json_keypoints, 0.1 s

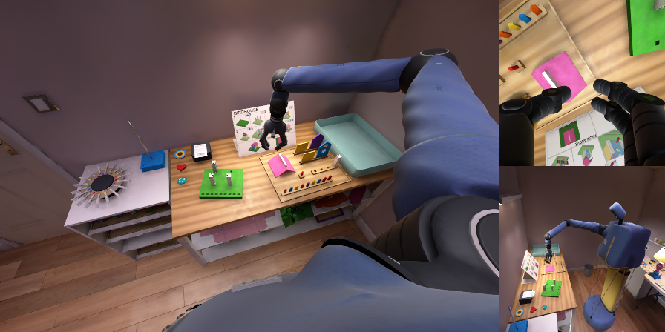R 748 -419 211, 1 1 -100, 62 78 2, 30, tips 0 -27 176, 15 26 178, -15 25 178. Base. Head -22 50. Camera 129 -37 909, 59 -24 -77, -37 -93 0
{"arm": {"points": [747.2, -420.6, 330.8, 732.6, -438.5, 210.4, 763.8, -399.3, 211.2], "thumb": [0.0, -27.1, 176.2], "index": [15.2, 25.8, 177.6], "middle": [-15.2, 25.3, 178.1]}, "base": [0.0, 0.0, 0.000], "head": [-0.382, 0.872]}

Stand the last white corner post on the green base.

{"arm": {"points": [728.8, -481.4, 331.3, 713.7, -500.6, 211.1, 743.6, -460.1, 211.4], "thumb": [0.0, -27.6, 176.2], "middle": [-15.2, 25.6, 178.2]}}
